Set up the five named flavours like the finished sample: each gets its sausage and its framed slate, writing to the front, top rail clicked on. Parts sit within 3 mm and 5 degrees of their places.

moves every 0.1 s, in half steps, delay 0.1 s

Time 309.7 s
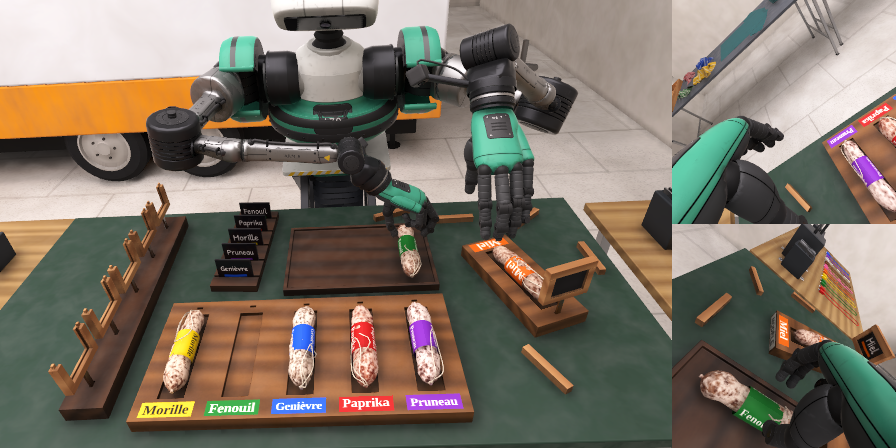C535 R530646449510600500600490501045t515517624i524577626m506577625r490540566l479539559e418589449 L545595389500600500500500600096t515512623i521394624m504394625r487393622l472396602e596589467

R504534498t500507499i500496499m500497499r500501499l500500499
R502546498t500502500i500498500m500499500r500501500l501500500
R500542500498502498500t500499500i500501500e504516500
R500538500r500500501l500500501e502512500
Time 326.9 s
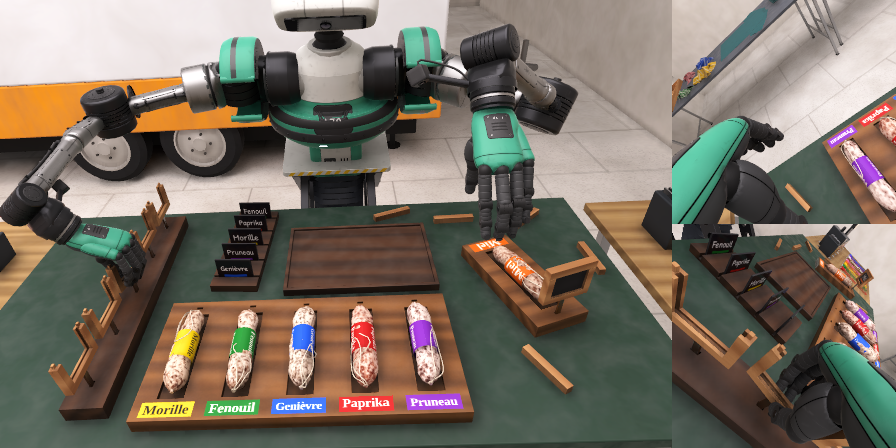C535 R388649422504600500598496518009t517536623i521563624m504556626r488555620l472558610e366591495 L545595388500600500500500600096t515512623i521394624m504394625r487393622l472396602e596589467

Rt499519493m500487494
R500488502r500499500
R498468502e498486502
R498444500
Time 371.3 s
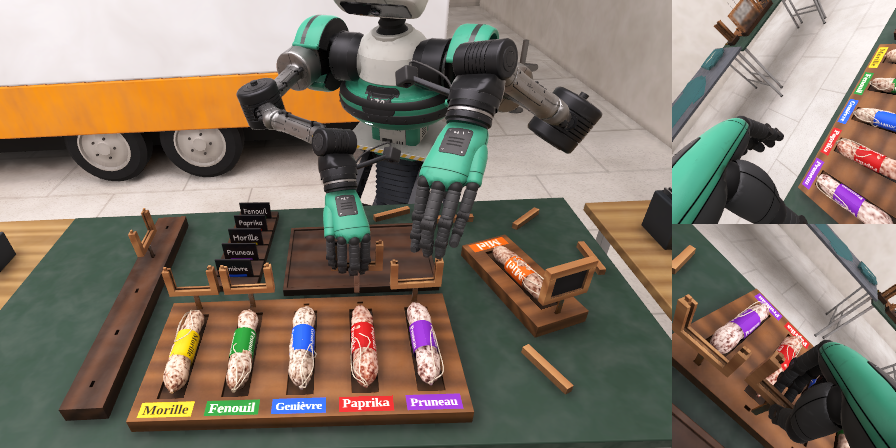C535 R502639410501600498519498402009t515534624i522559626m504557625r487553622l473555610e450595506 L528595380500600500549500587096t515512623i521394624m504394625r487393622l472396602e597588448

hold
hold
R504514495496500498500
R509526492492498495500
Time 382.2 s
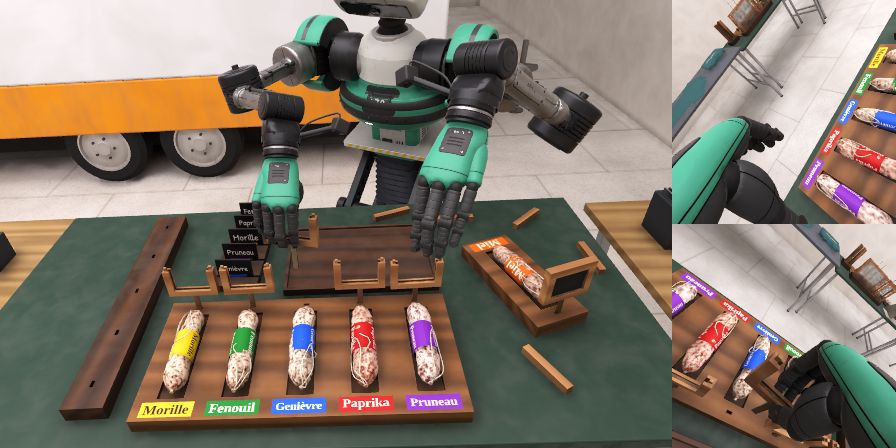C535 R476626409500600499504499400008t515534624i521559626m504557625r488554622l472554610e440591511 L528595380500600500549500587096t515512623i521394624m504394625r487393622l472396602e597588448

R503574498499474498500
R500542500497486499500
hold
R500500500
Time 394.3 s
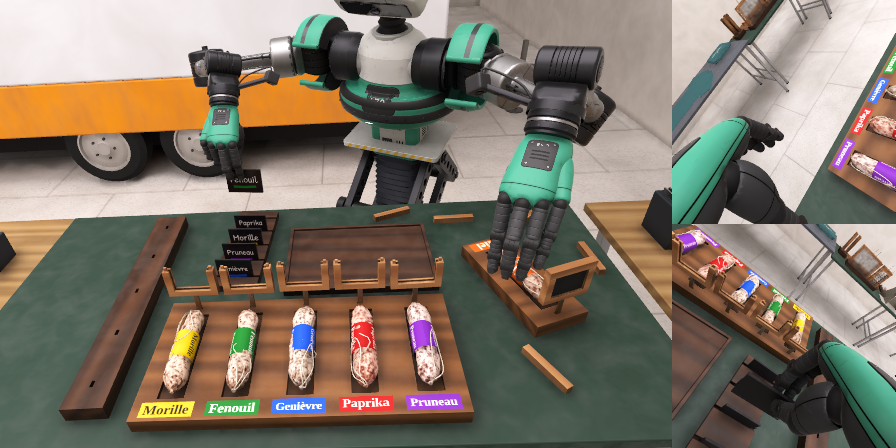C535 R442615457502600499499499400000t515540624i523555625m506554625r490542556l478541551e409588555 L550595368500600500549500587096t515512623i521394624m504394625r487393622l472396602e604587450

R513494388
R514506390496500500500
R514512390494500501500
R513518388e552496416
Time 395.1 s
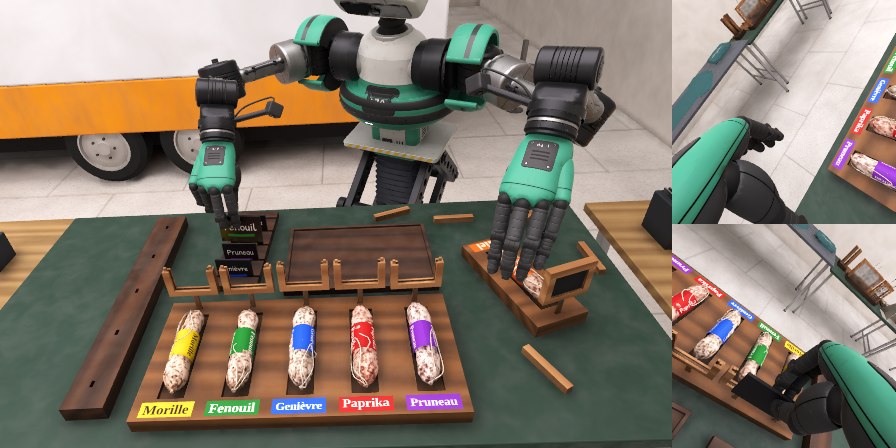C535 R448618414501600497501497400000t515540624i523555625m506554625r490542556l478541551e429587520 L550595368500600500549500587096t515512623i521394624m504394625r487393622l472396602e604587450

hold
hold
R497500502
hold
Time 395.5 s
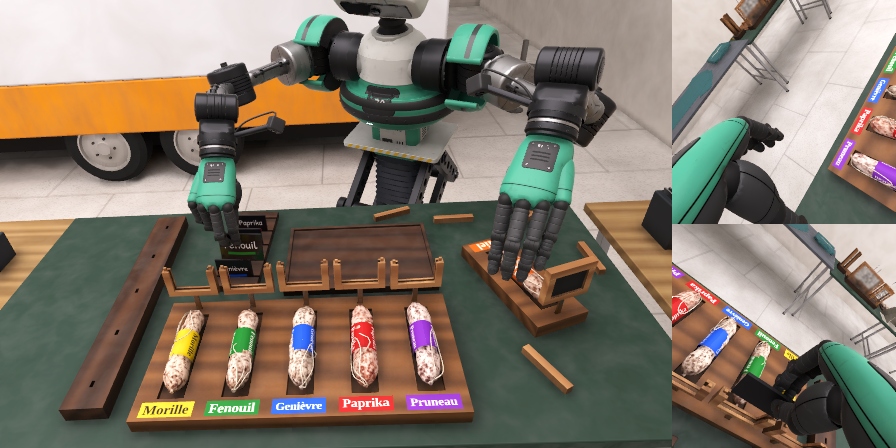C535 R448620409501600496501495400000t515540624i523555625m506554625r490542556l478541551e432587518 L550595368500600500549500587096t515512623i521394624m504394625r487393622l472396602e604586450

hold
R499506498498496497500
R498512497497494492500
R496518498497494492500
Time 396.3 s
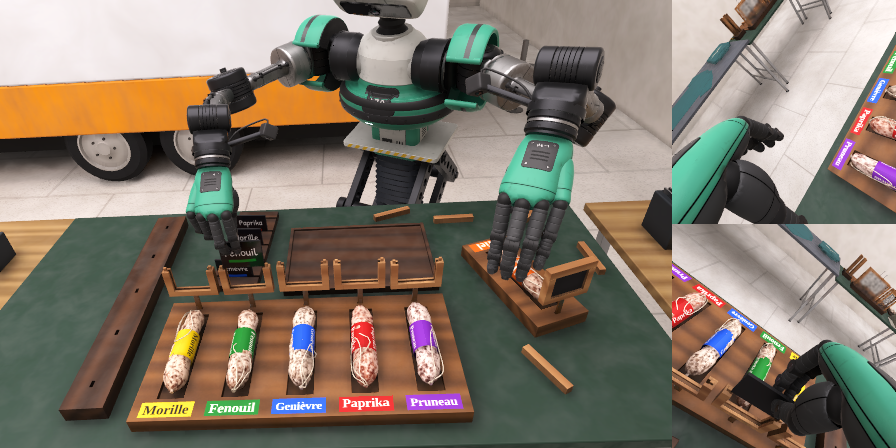C535 R448625408507600494505494400000t515540624i523555625m506554625r490542556l478541551e431591518 L550595368500600500549500587096t515512623i521394624m504394625r487393622l472396602e604586450

R500504500
hold
hold
hold
R500514500
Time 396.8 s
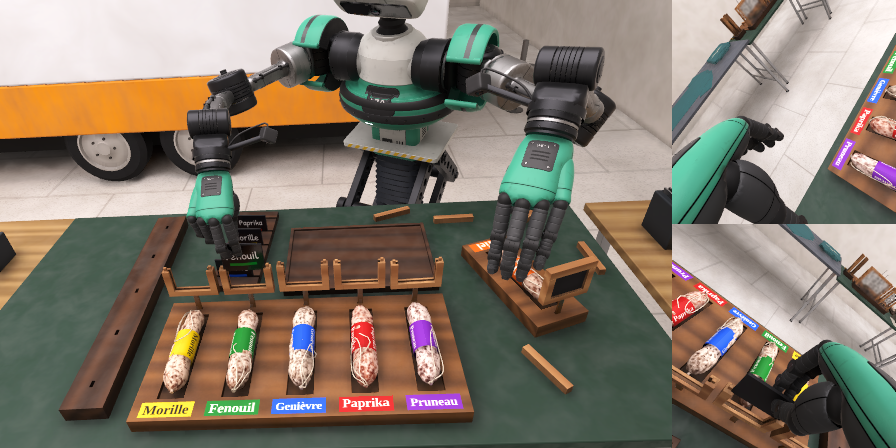C535 R448626408507600494505494400000t515540624i523555625m506554625r490542556l478541551e431591518 L550595368500600500549500587096t515512623i521394624m504394625r487393622l472396602e604586450

R500530500
R500544500503502501500
R500546500
R500538500500502500500
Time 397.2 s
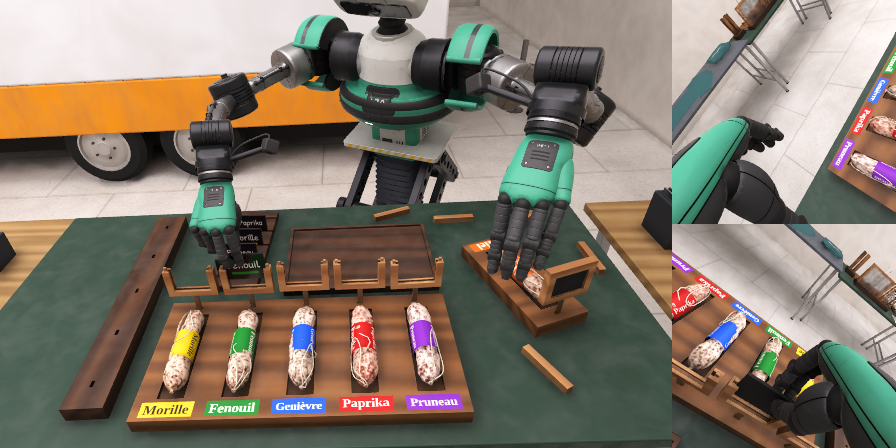C535 R448633408506600495504495400000t515540624i523555625m506554625r490542556l478541551e432595518 L550595368500600500549500587096t515512623i521394624m504394625r487393622l472396602e604586450

R500528500t500511496i499493497m500495498r500501500
R501514502t500504499i500498499m500498499r500501500
R500506500t500499500i500501500m500501500r500499500
Rt500499500i500502500m500501500r500499500
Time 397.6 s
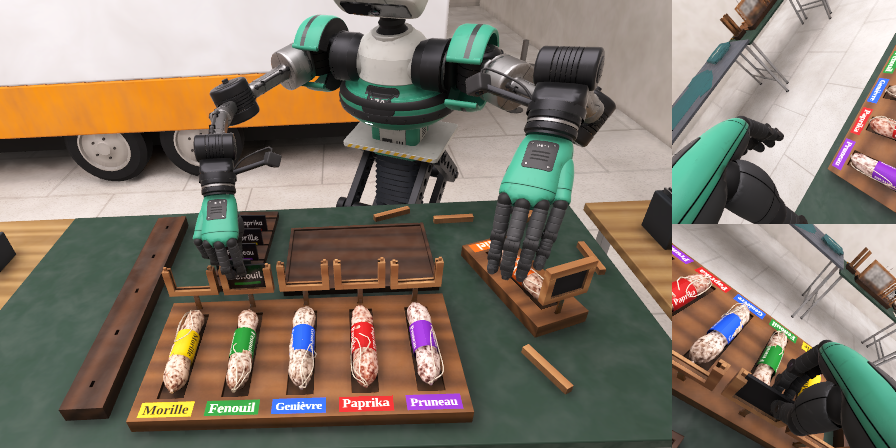C535 R448637408507600495504494400001t515539624i524555625m506555625r490543556l478541551e432597518 L550595368500600500549500587096t515512623i521394624m504394625r487393622l472396602e604586450

Rt500499500i500502500m500502500
Rt500498500i500503500m500502500
Rt500494500i500505500m500505500r500500501l500499501
Rm500505500r500498503l501498503
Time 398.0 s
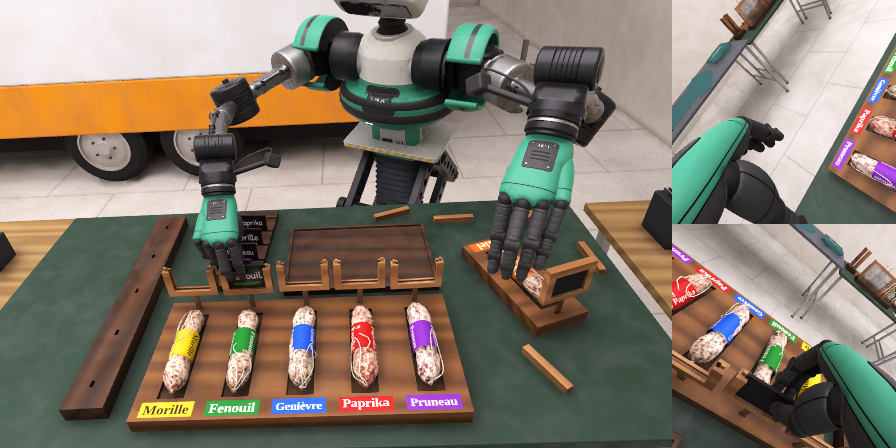C535 R448637408507600495504494400008t515536624i523559625m506558625r490542556l478541551e432597518 L550595368500600500549500587096t515512623i521394624m504394625r487393622l472396602e604586450

Ri500503500r500499506l501498505
Rt500498500
Rr500500503
Rr500500502l500500502
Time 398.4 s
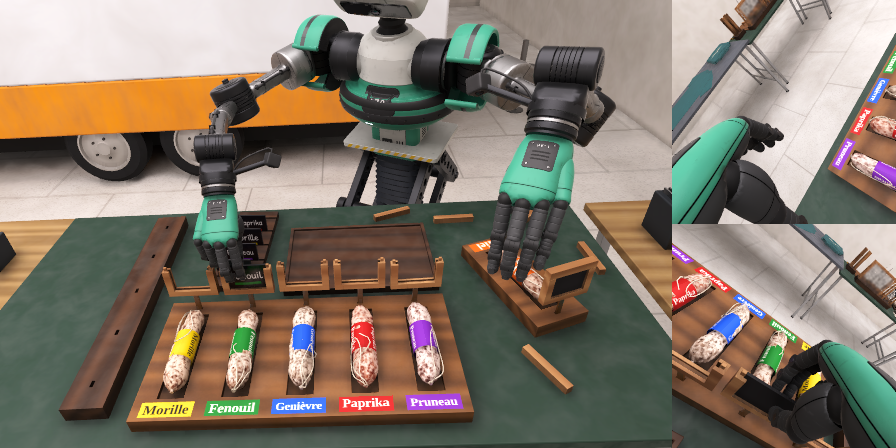C535 R448637408507600495504494400015t515532624i524562625m506562625r490541563l479539557e432597518 L550595368500600500549500587096t515512623i521394624m504394625r487393622l472396602e604586450

Rr500500502
Rr500500502l500500502
Rr500500502
Rr500500502l500500502
R501484502t500497500i500502500m500502500e497486499
R501458502
R499436510501502502500t500496500i500504500m500504500
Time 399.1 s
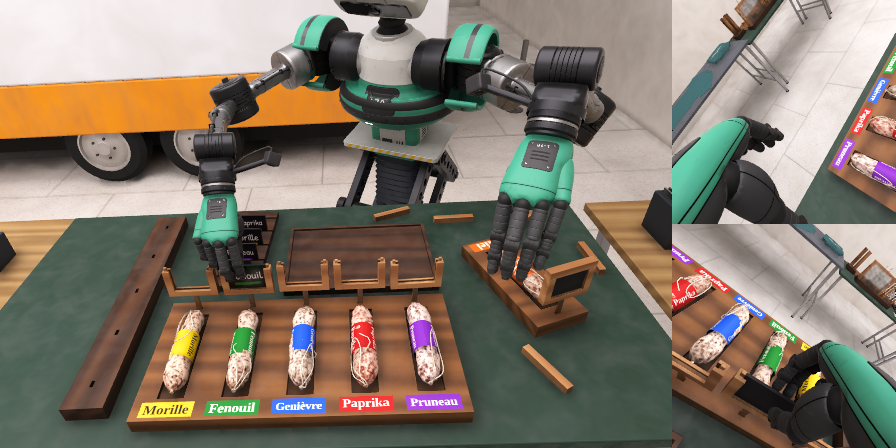C535 R448634408507600495504494400019t514530624i524563625m506563625r490541566l478539560e431594518 L550595368500600500549500587096t515512623i521394624m504394625r487393622l472396602e604586450

R498428527
R492448555502504503500
R486490584
R482524603504504502500e433516586
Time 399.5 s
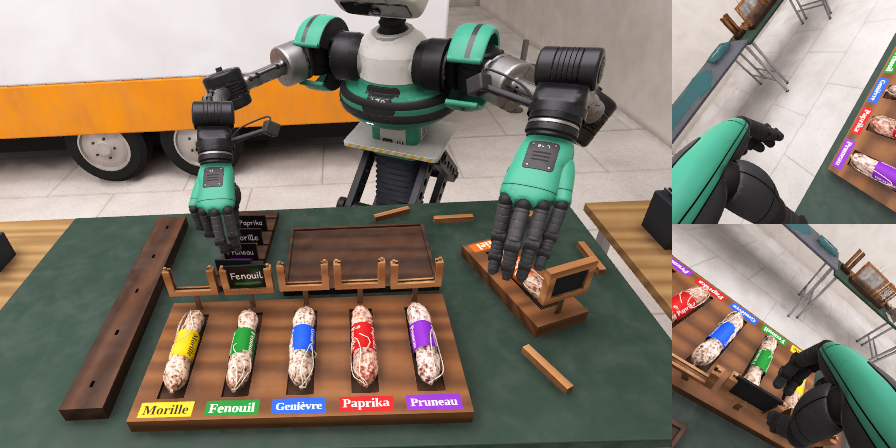C535 R447624418504600495502495400024t514528624i524566625m506566625r490541566l478539560e424592526 L550595368500600500549500587096t515512623i521394624m504394625r487393622l472396602e604586450

R480536611504504502500e437518596
R481536613504504502500e445514600
R483538614506504501500e454514601
R483538614e461506604
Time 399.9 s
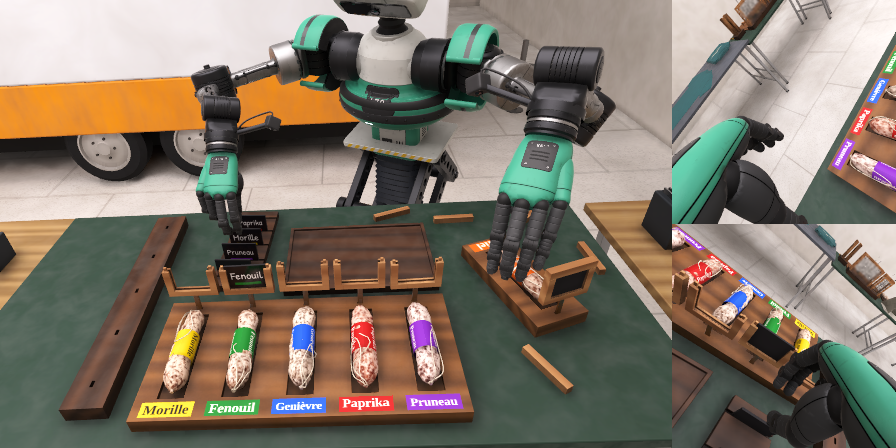C535 R443631440502600496499496400024t514527624i524566625m506566625r490541566l478539560e413595545 L550595368500600500549500587096t515512623i521394624m504394625r487393622l472396602e604586450

R482536612504504502500e470504603
R481538613504504502500
R482536612504504502500
R484534604
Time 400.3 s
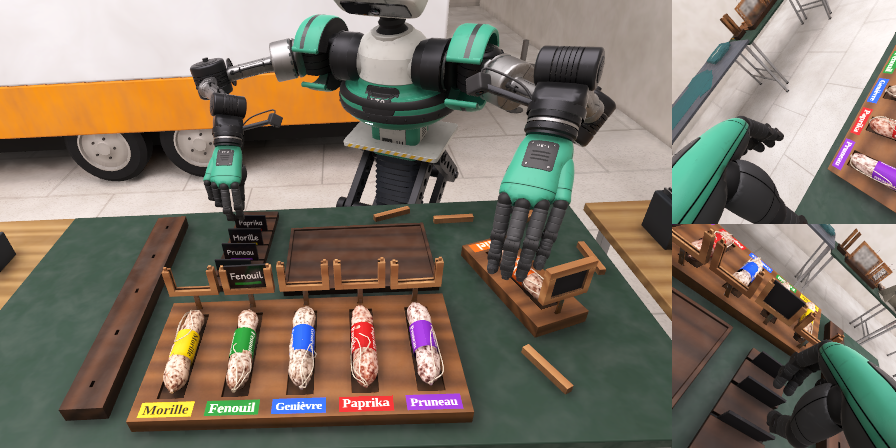C535 R439638462500600498496498400024t514527624i524566625m506566625r490541566l478539560e408595567 L550595368500600500549500587096t515512623i521394624m504394625r487393622l472396602e604586450

R488528587504502500500
R492518559
R496510528503502501500
hold
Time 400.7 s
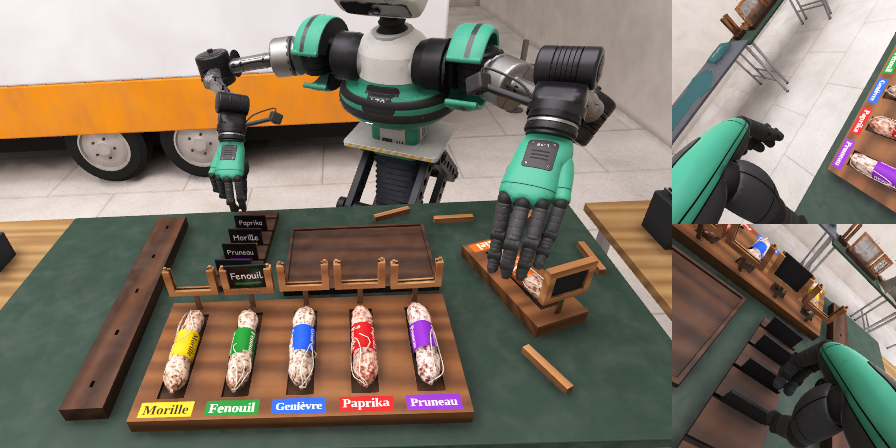C535 R437642475500600499495499400024t514527624i524566625m506566625r490541566l478539560e408594580 L550595369500600500549500587096t515512623i521394624m504394625r487393622l472396602e604586450

hold
hold
R500514500506498499500t501503500i500498500m500497500
R499532498511498498500i500499500m500499500
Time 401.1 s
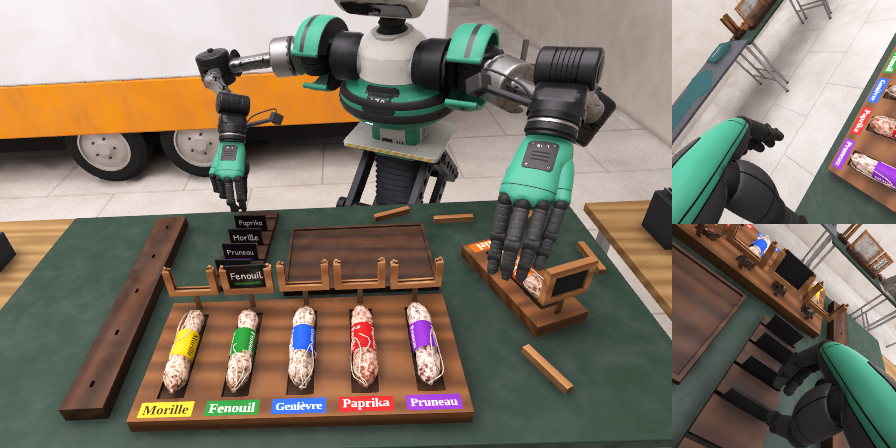C535 R437643475500600501495501400023t515528624i524566625m506566625r490541566l478539560e408594579 L550595368500600500549500587096t515512623i521394624m504394625r487393622l472396602e604586450

R499544498509498499500t501508498i500497499m500497499r500500499l501500499
R499544498t500499500i500499500m501500500r500499500l501500500
R501540502t500504499i500498500m500497499r500500499l500500499
R501532502t501509497i499495499m500495498r500500497l500500498
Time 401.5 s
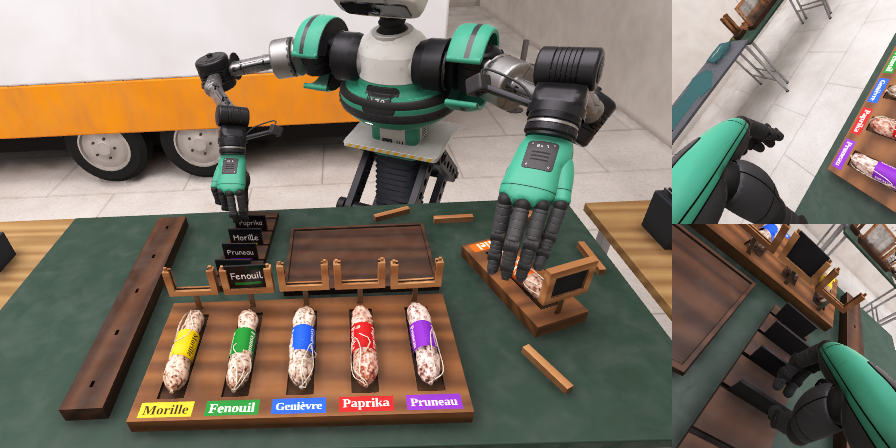C535 R437652475500600505496505400017t515532624i524564625m507564625r490540565l479539559e408597577 L550595368500600500549500587096t515512623i521394624m504394625r487393622l472396602e604586450

R500518500t500499501i500499501m500499501r500500501l500500501
Rt500498501i500500501m500501501r500500501l500500501
Rt500504499i500497499m500498499r500500499l500501499
Rt500499501i500497500m500498500r500500501l500500501
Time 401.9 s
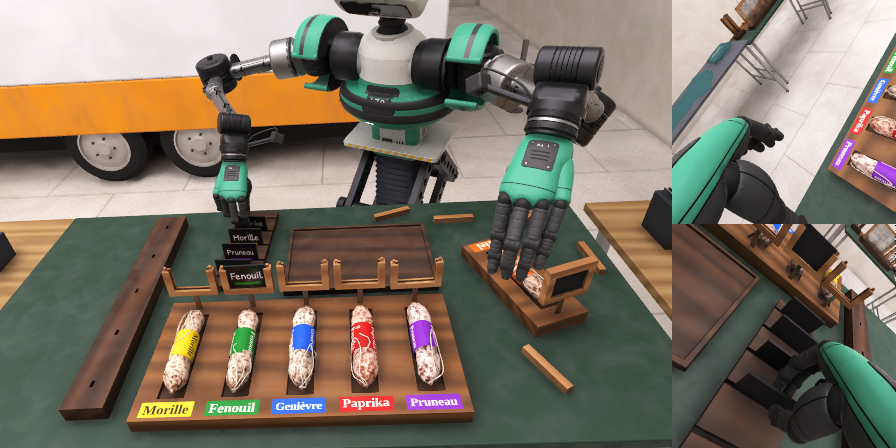C535 R437654475500600505496505400011t516535623i523561625m506561624r490540565l478539559e408598577 L550595368500600500549500587096t515512623i521394624m504394625r487393622l472396602e604586450

Rt499501501i500496500m500497501
Rm500497502
R500500500t500503500i500495500m500496500
Rt500504500i500495500m500494500
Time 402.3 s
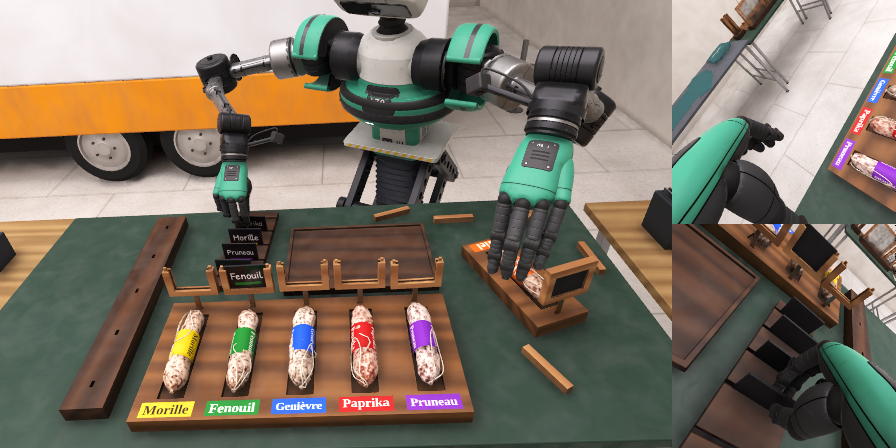C535 R437654475500600505496505400006t515536624i523557625m506557626r490540566l478539560e408598577 L550595368500600500549500587096t515512623i521394624m504394625r487393622l472396602e604586450

Rt500504500i500495500m500494500
Rt500500501m500495500
Rt501506498i500497499m500498498r500500499l501500499
Rt502513495i499496498m499497497r500500497l501500497
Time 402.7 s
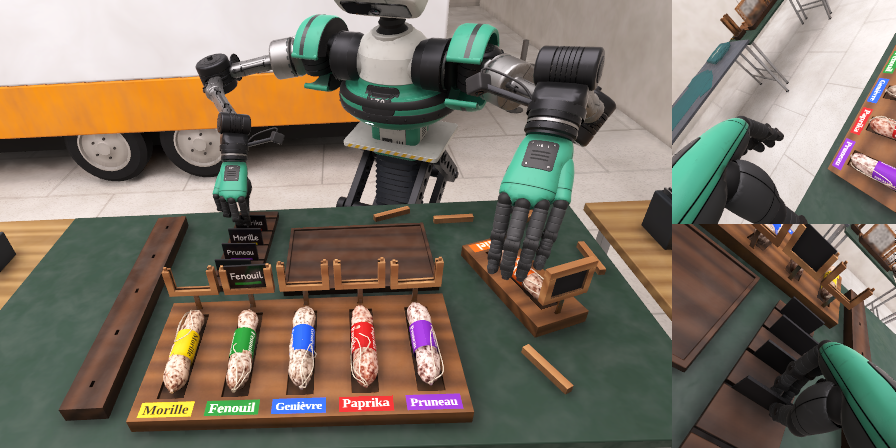C535 R437654475500600505496505400001t515537625i524553626m507553626r490540566l479539560e408598577 L550595368500600500549500587096t515512623i521394624m504394625r487393622l472396602e604586450

Rt502519492i498494497m499495496
Rt502516493i498493496m499493496r500500497l501500497
Rt502515494i498491496m500492496r500500497l501500497
Rr500500497
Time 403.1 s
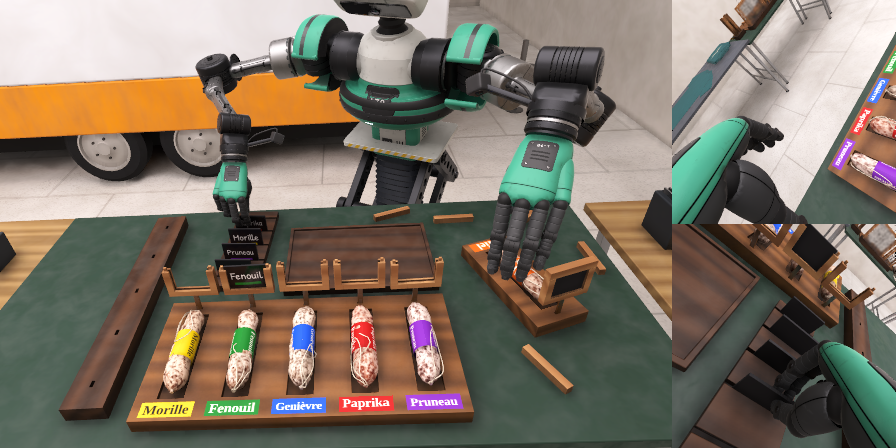C535 R437654475500600505496505400000t515540623i523554625m506554625r490540562l479539556e408598577 L550595368500600500549500587096t515512623i521394624m504394625r487393622l472396602e604586450

Ri498491497r500500497l500500498
Rr500500497l500500498
hold
R500486500r500501498l500501498
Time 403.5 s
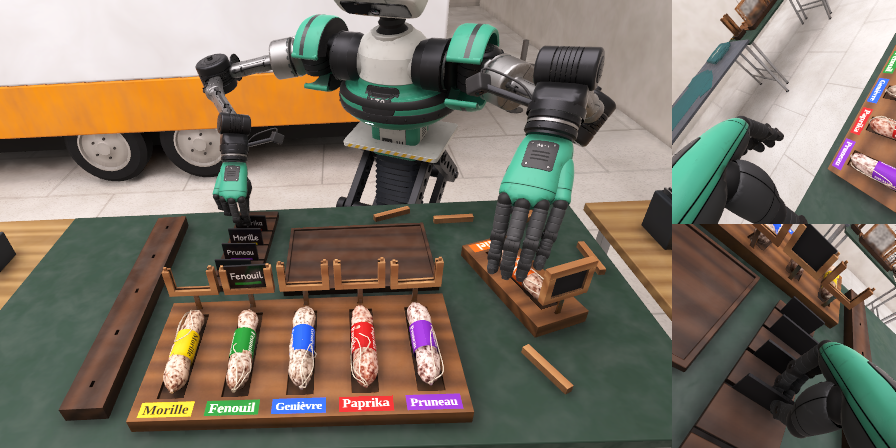C535 R437654475500600505496505400000t515539624i523553625m507553625r491540559l479539553e408598577 L550595368500600500549500587096t515512623i521394624m504394625r487393622l472396602e604586450

R502464499
R513442487
R534428467r499501499l500501499e496486455
R552422447497498499500
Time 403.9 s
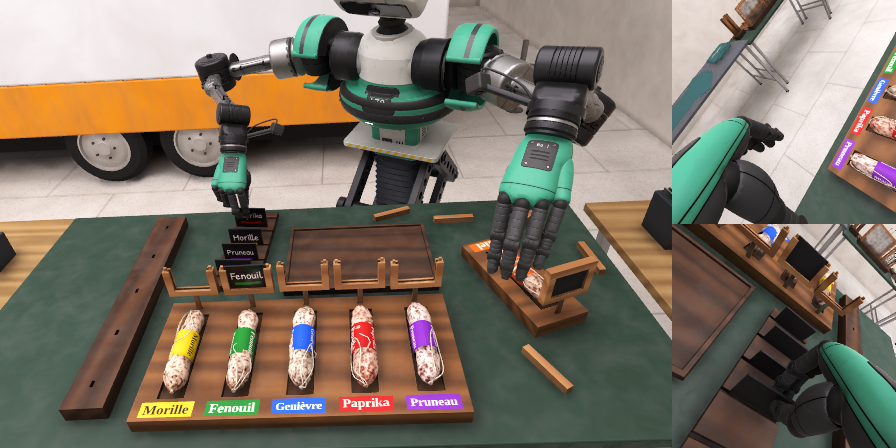C535 R440644472501600504496504400000t515539623i523553625m507553625r490541557l479540552e408596573 L550595369500600500549500587096t515512623i521394624m504394625r487393622l472396602e604586450

R560420437
R563422435497498499500r500501499l500501499
R564420437496498500500
R564420437496498500500
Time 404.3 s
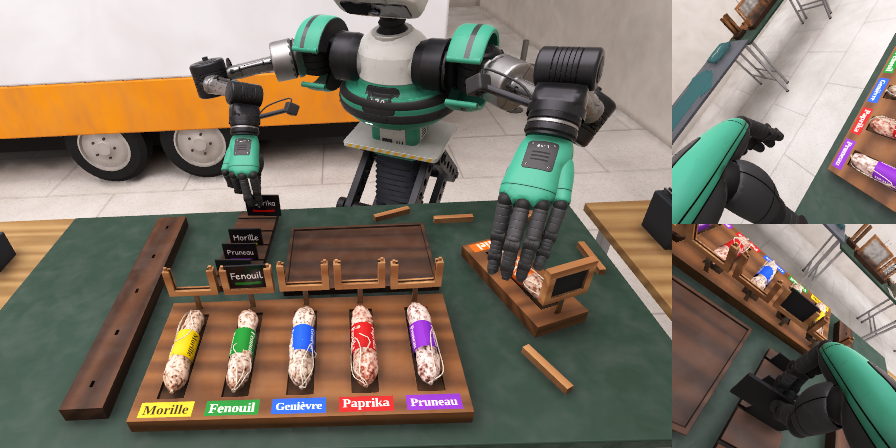C535 R452629459501600503498503400000t515539623i523553625m507553625r490542556l478542551e409594555 L550595368500600500549500587096t515512623i521394624m504394625r487393622l472396602e604586450

R564420437494498499500e527470410
R563420435e532464412
R563422435496500500500e539462415
R567426433496500500500e545464418
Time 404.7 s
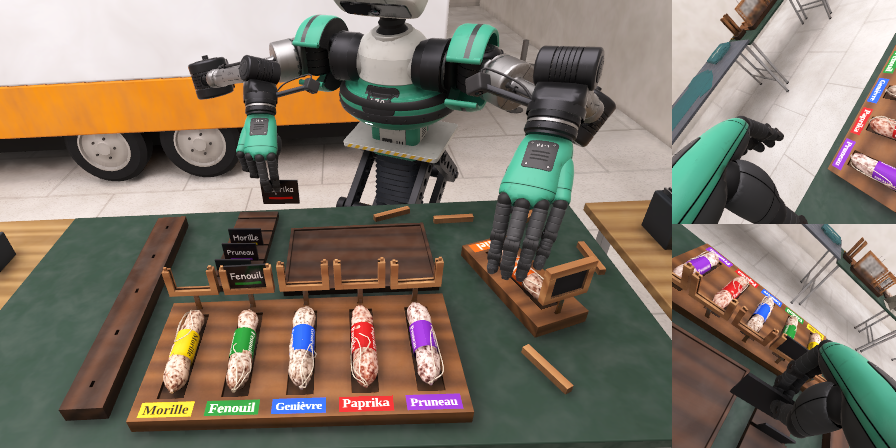C535 R465613446501600500499500400000t515539623i523553625m507553625r490542556l478542551e416587537 L550595368500600500549500587096t515512623i521394624m504394625r487393622l472396602e604587450

R570432431494498499500e554462420
R574446426494498499500
R576464422494498499500
R579492418493498500500
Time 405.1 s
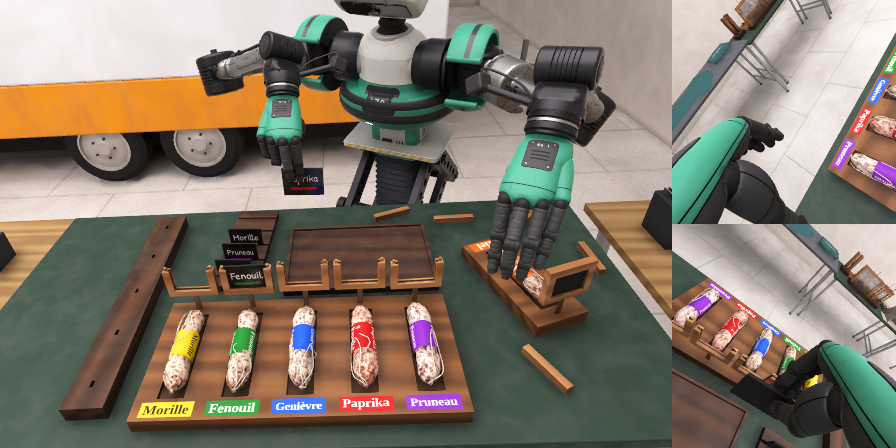C535 R480602431502600498500498400000t515539623i523553625m507553625r490542556l478542551e428581521 L550595368500600500549500587096t515512623i521394624m504394625r487393622l472396602e604586450

R577520419493498500500
R573548424493498500500
R564568432494498499500e561520458
R551576442494498499500
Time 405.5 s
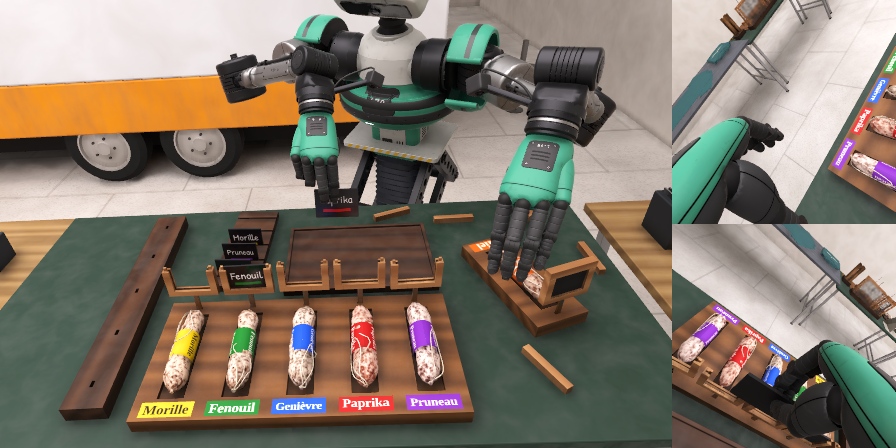C535 R495610416503600495501495400000t515539623i523553625m507553625r490542556l478542551e443582510 L550595368500600500549500587096t515512623i521394624m504394625r487393622l472396602e604587450

R538570455
R525552473496500500500
R511526488
hold
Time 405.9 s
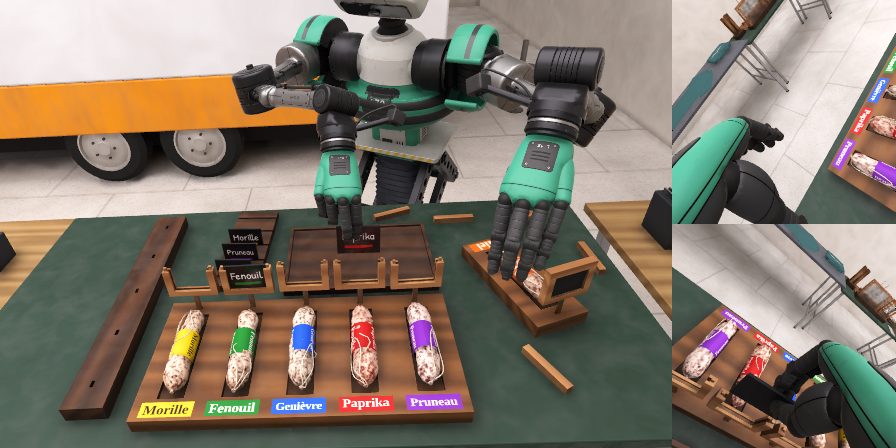C535 R501620409502600493502493400000t515539623i523553625m507553625r490542556l478542551e449586506 L550595368500600500549500587096t515512623i521394624m504394625r487393622l472396602e604587450

hold
hold
R498510501498498497500
R498520504495496496500
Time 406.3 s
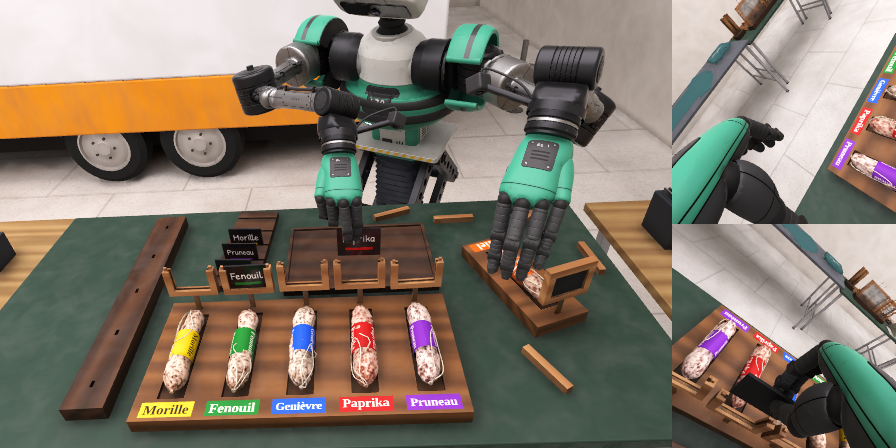C535 R501621409503600492502492400000t515539623i523553625m507553625r490542556l478542551e448587506 L550595368500600500549500587096t515512623i521394624m504394625r487393622l472396602e604587450

R496522505
R498516504
R501512502
R503512501
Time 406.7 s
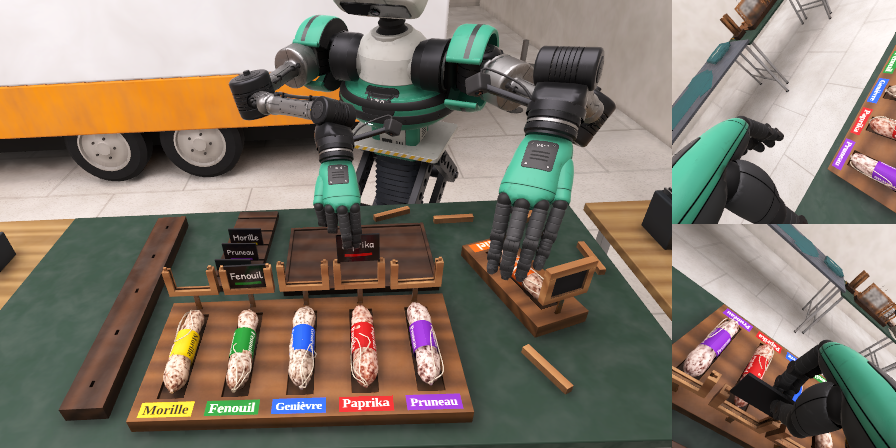C535 R500625410505599490503490401000t515539623i523553625m507553625r490542556l478542551e446590507 L550595368500600500549500587096t515512623i521394624m504394625r487393622l472396602e604587450

hold
R500502500
hold
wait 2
R500514500
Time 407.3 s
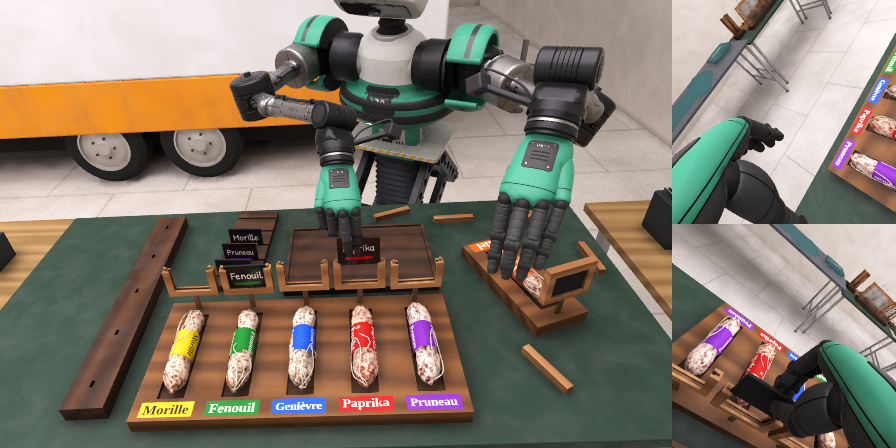C535 R501626410505599490503490401000t515539623i523553625m507553625r490542556l478542551e446590507 L550595368500600500549500587096t515512623i521394624m504394625r487393622l472396602e604587450

R502530499501500502500
R501544497504502502500
R501546494
R501540494503502501500
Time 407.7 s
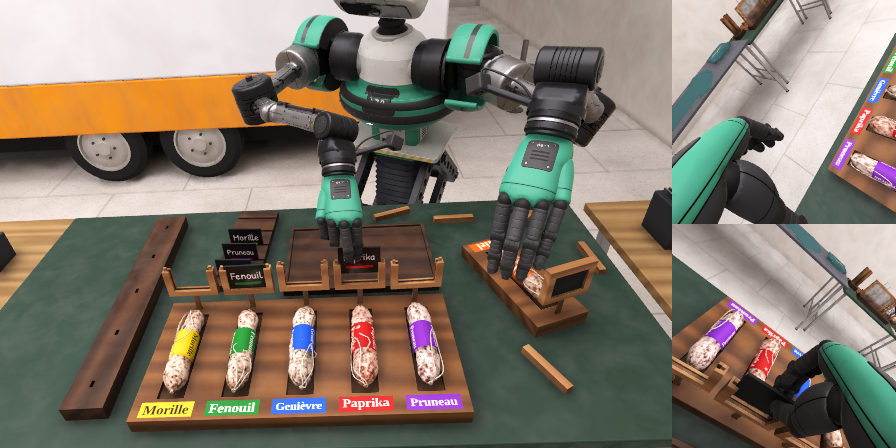C535 R501633409504600492502492400000t515539623i523553625m507553625r490542556l478542551e448593507 L550595368500600500549500587096t515512623i521394624m504394625r487393622l472396602e604587450

R501528497503500501500t501511496i499493497m499494497r500501500
R500514500t500504499i500498499m500498499
R500506500t500499500i500501500m500501500r500499500
Rt500499500i499502500r500499500
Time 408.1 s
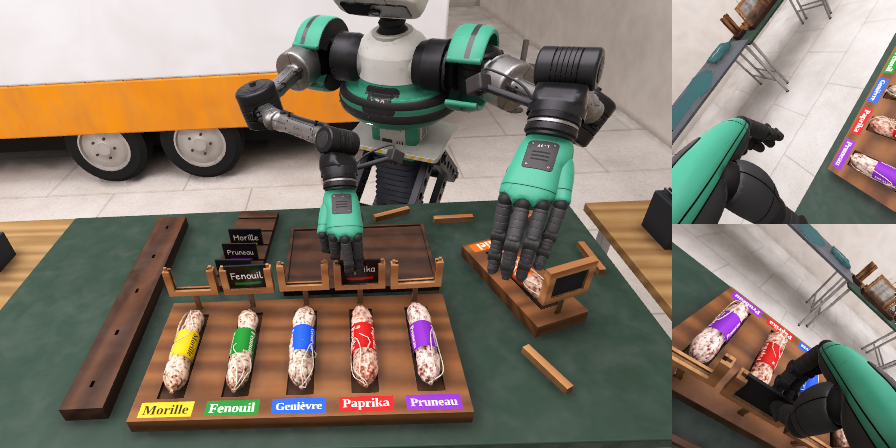C535 R501637409503600493502493400001t515538624i524554625m507554625r490542556l478542551e449595507 L550595368500600500549500587096t515512623i521394624m504394625r487393622l472396602e604587450

Rt500499500i499502500m500502500
Rt500498500i500502500m500502500
Rt500494500i500507500m500507500r500500501l500499501
Rr500498503l500499503
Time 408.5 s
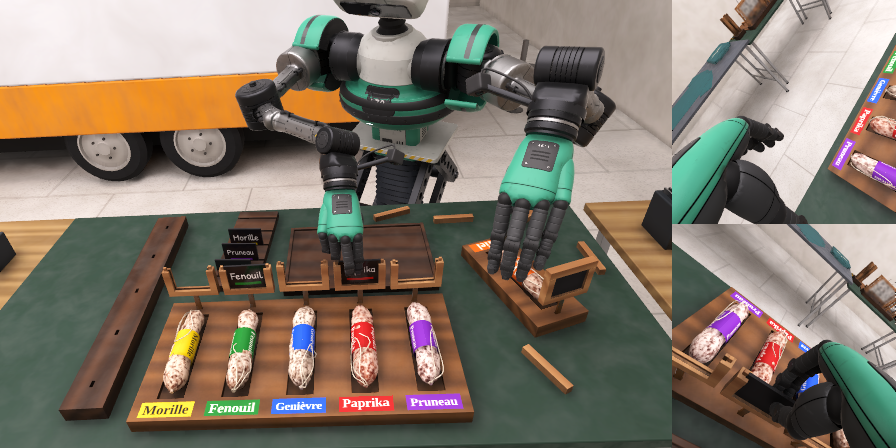C535 R501637409503600493502493400008t515535624i523558625m507558625r490542556l478541551e449595507 L550595368500600500549500587096t515512623i521394624m504394625r487393622l472396602e604587450

Rt500497500m499504500r500499506l500499503
Rt500499500i501501500r500499504l501499506
Ri501500500l500500504
Rr500500502l500500503
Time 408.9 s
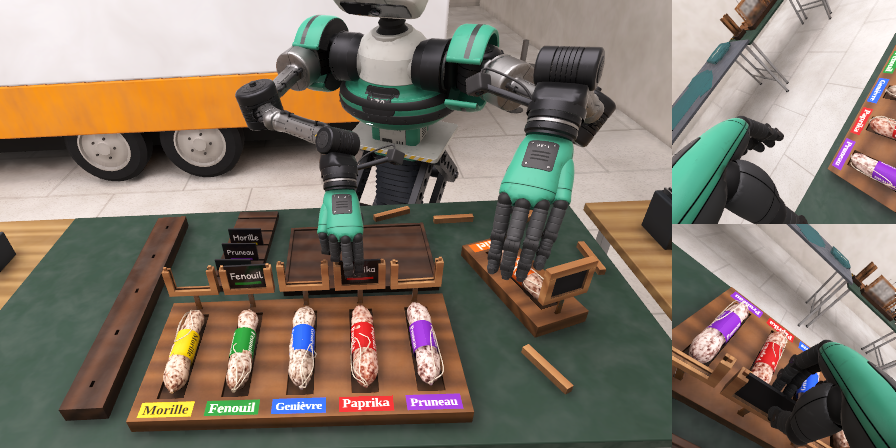C535 R501637409503600493502493400015t515532624i524562625m506562625r490540562l478540557e449595507 L550595368500600500549500587096t515512623i521394624m504394625r487393622l472396602e604587450

Rr500500502l500500502
Rr500500502
Rr500500502
Rr500500502
R500484500t500498500i500502500m500503500r500500502l501499501e498488501
R501458502e499474498
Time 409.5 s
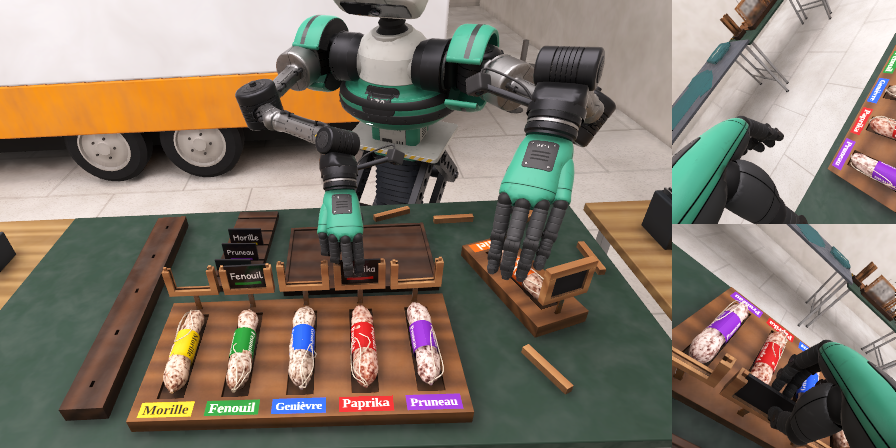C535 R501637409503600493502493400016t515531624i524562625m506562625r490540565l478540559e449595507 L550595368500600500549500587096t515512623i521394624m504394625r487393622l472396602e604587450

R494434509500502500500t500496500i500504500m500504500e491464501
R479426520
R455446537503502501500
R432484557503502501500
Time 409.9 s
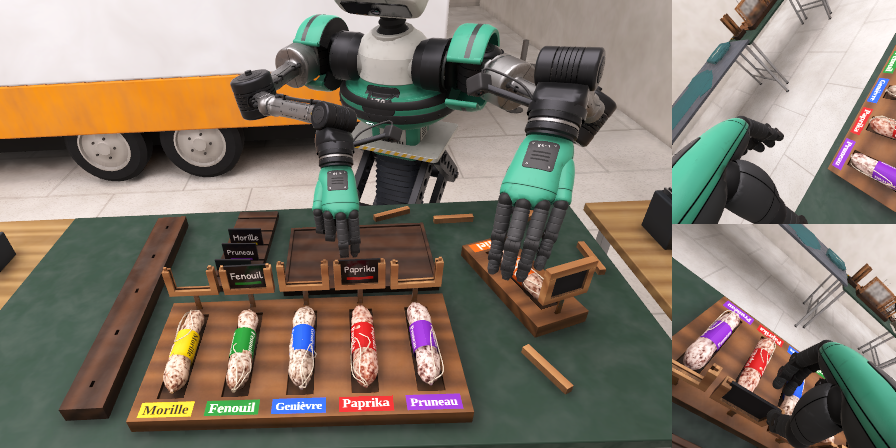C535 R497624412503600493502493400024t515528624i524566625m506566625r490540566l479539560e444589509 L550595368500600500549500587096t515512623i521394624m504394625r487393622l472396602e604586450

R414518570503504501500
R405532575503504501500e412518571
R406532577506502501500
R408532576506502501500
